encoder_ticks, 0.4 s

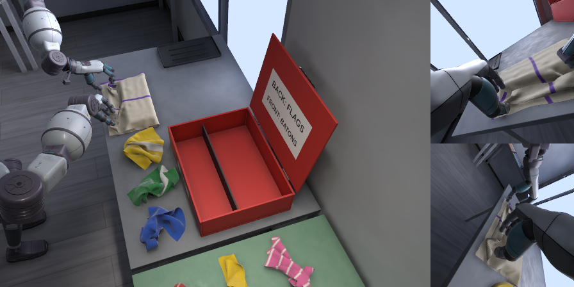R joints 108 51 -96 119 68 -37 -25, 657 -49 62, 41 2 -91, -1 100 2, 45, tips 21 25 153, 30 91 155, 6 91 155. L joints 122 49 -121 130 18 -81 111, 668 174 58, 27 7 -96, -94 -19 -28, 42, tips 21 -27 153, 30 -90 155, 6 -90 154. Torso joints 404. Base. Camera 737 -1238 1254, 20 59 -78, 95 -32 0
3276,2631,957,3398,2826,1632,1762,45,21,25,153,30,91,155,6,91,155,3440,2609,675,3522,2255,1130,3311,42,21,-27,153,30,-90,155,6,-90,154,404,0,0,2048

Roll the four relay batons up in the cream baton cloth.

3292,2633,956,3403,2842,1625,1761,47,21,24,153,30,92,155,6,92,155,3455,2614,681,3530,2272,1127,3302,44,21,-26,153,30,-90,155,6,-90,154,404,0,0,2048
